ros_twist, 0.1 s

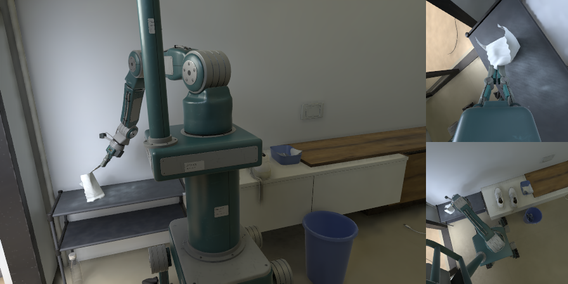R 558 358 586, 4 64 -77, 80 -48 -35, 0. Base. Camera -796 236 1052, 92 -28 -29, -30 -95 -3

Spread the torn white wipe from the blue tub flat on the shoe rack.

twist: {linear: {x: 0.016, y: -0.199, z: -0.072}, angular: {x: 0.18, y: 0.16, z: -0.04}}
gripper: {position: 0.000}
cmd_vel: {linear: {x: 0.000, y: 0.000}, angular: {z: 0.00}}
